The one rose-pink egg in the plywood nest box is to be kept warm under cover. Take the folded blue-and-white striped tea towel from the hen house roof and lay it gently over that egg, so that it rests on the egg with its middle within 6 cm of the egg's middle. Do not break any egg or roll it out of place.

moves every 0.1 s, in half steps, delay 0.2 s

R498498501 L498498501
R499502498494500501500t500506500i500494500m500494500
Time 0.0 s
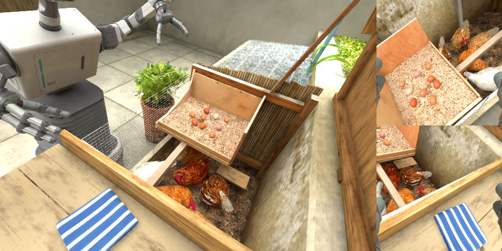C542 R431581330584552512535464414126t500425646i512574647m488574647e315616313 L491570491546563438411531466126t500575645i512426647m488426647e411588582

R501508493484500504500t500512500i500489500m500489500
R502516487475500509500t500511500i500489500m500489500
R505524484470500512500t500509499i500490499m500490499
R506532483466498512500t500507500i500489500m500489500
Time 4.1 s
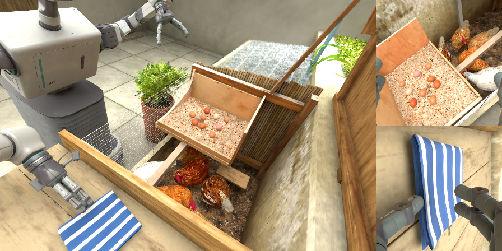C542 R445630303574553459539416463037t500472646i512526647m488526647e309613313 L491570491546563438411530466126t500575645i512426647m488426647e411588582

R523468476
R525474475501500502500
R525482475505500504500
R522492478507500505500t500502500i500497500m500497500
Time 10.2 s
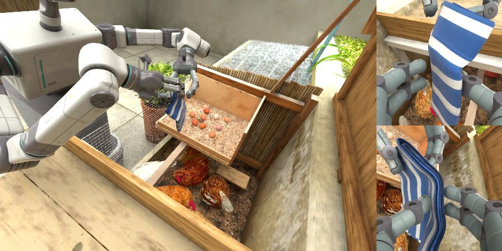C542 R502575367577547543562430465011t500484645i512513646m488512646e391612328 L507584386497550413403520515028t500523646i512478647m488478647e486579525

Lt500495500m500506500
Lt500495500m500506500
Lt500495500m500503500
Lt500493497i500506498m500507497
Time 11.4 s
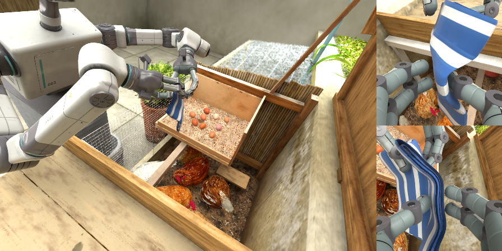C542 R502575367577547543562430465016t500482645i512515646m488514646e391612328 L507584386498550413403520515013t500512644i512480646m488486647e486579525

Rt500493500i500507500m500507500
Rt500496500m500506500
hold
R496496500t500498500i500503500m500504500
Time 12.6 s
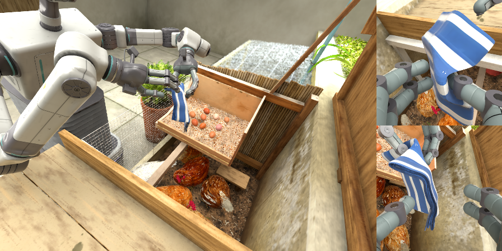C542 R492569359581547534558430459059t500462645i512537647m488537646e383611322 L510585389500552415404524514013t500512644i512480646m488486647e485579527

R480492447500534500500e474494482 L566524582518492479500
R484494451500532500500e481494486 L568524581518490479500
R489496460500526500500 L565526580518490479500
R491496468500522500500 L568530581520490478500
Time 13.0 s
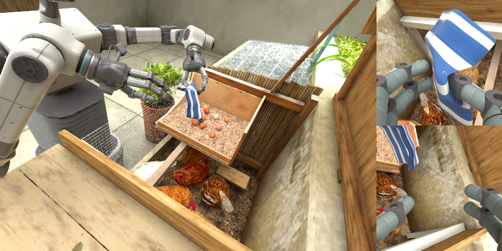C542 R487566347587547513546430446059t500461645i512537647m488538646e377609317 L523590404513561422407535512013t500513644i512480646m488486647e481578536

R495496482 L564532579520490478500e486496524
L564534579520490478500e487496521
L564536579520490478500e487502521
L562542578520492478500e487508521
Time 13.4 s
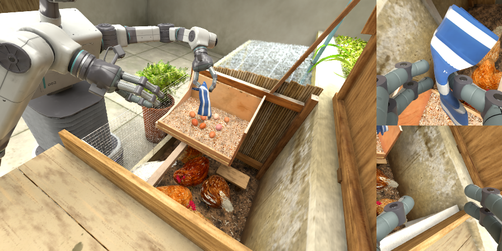C542 R486566341588547502539430440059t500461645i512537647m488538646e376608316 L538598421528568432413548511013t500513644i512480646m488486647e477578543

L563544577520492478500e487508518
L563546577520490478500e490508515
L559548573518490479500e488508516
L558556571518490479500e492510511
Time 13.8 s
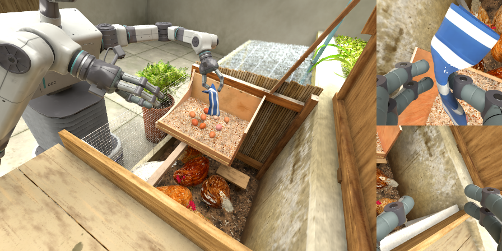C542 R486566341588547502539430440059t500461645i512537647m488538646e376608316 L552607438543571444421559514013t500513644i512480646m488486647e473579549

L557558569518490479500
L557564569518490479500
L552564565516492480500
R496496500 L549568564516492480500
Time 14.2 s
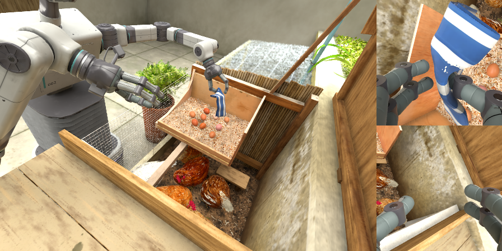C542 R486566341588547502539430440059t500461645i512537647m488538646e376608316 L565620453557570456429569517013t500513644i512480646m488486647e471581552

L542568555514492483500
L536564544513494486500
L528554535509496488500
L522544527508496489500
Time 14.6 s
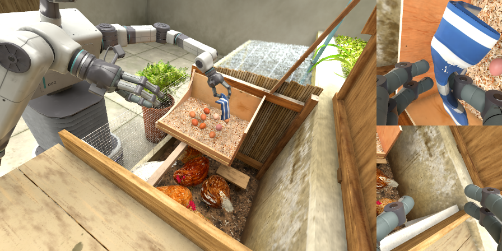C542 R486566341588547502539430440059t500461645i512537647m488538646e376608316 L576635466568566467437575521013t500513644i512480646m488486647e470584553

L510522515
hold
hold
L496496500
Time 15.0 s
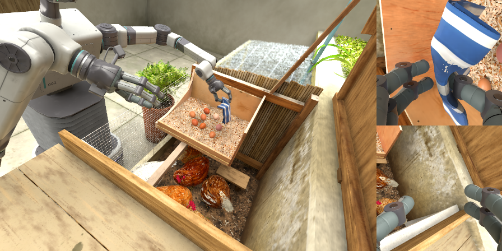C542 R486566341588547502539430440059t500461645i512537647m488538646e376608316 L580643471572563471442578523013t500513644i512480646m488486647e471585552

L499500498
L518524492500500496500
L535550485498500492500
L539572480498500492500e538520445
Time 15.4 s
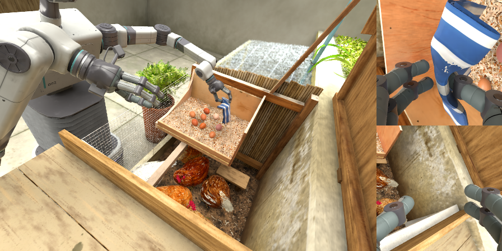C542 R486566341588547502539430440059t500461645i512537647m488538646e376608316 L582644470573562471442578523013t500513644i512480646m488486647e472586551

L532574484
L512568493500500500500
L492570502503500505500
L474558510504500507500
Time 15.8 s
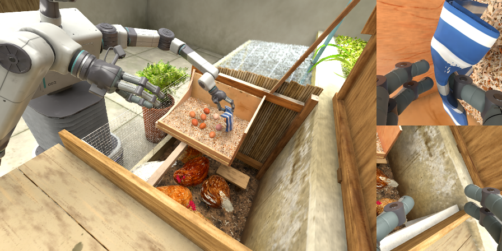C542 R486566341588547502539430440059t500461645i512537647m488538646e376608316 L589661468574560470444580522013t500513644i512480646m488486647e477590542

L460552515502500508500t500485493m500520490
L451548518503500510500
L448544518503500510500
L448536518506500510500
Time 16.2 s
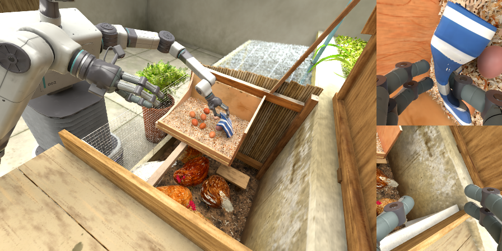C542 R486566341588547502539430440059t500461645i512537647m488538646e376608316 L582673470571565472440576524013t500513644i512481646m488486646e476592543

L452528517506500510500
L460518515503500510500
L471512509502500508500
L482504505
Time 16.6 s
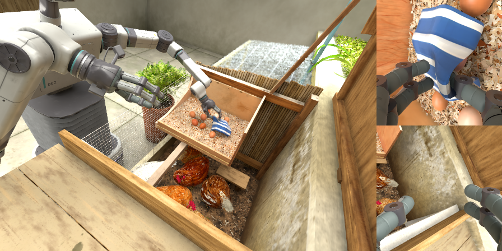C542 R486566341588547502539430440059t500461645i512537647m488538646e376608316 L573680474566571474434571526013t500513644i512481646m488486646e474593547

hold
hold
hold
hold
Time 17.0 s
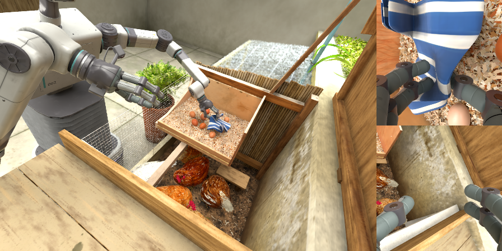C542 R486566341588547502539430440059t500461645i512537647m488538646e376608316 L571681475564572474433569527013t500513644i512481646m488486646e473593547

hold
L499494498
hold
hold
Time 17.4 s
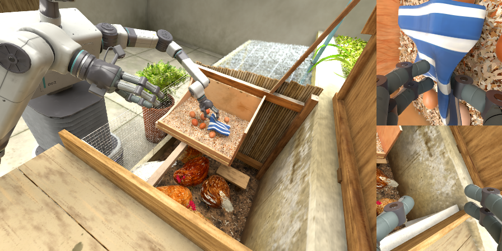C542 R486566341588547502539430440059t500461645i512537647m488538646e376608316 L571681475564572474433569527013t500513644i512481646m488486646e473593547

hold
hold
hold
hold
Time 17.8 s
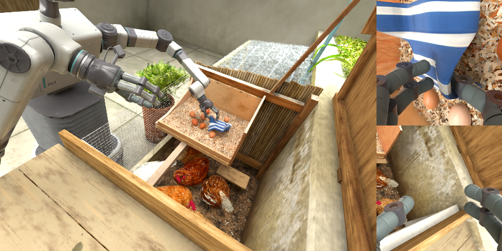C542 R486566341588547502539430440059t500461645i512537647m488538646e376608316 L571681475564572474433569527013t500513644i512481646m488487646e473593547

hold
hold
Lt500490496i500508497m500512495
Lt500498499i500501499m500502499
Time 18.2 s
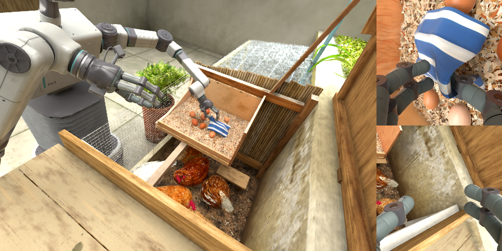C542 R486566341588547502539430440059t500461645i512537647m488538646e376608316 L571681474564572474433569527013t500513644i512481646m488487646e473593547

Lt500501500i500499500m500499500
Lt500501500i500499500m500499500
Lt500502500i500498500m500498500
Lt500502500i500497500m500498500
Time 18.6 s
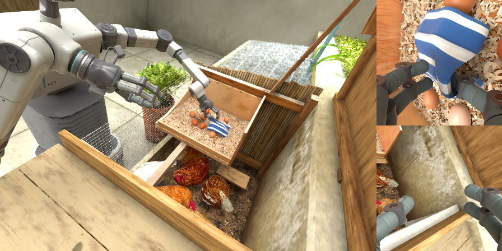C542 R486566341588547502539430440059t500461645i512537647m488538646e376608316 L571681475564572474433569527016t500516645i512480646m488485647e473593547

Lt500509500i500493500m500491500
Li500494501
Lt500507501i500497501
Li500501501
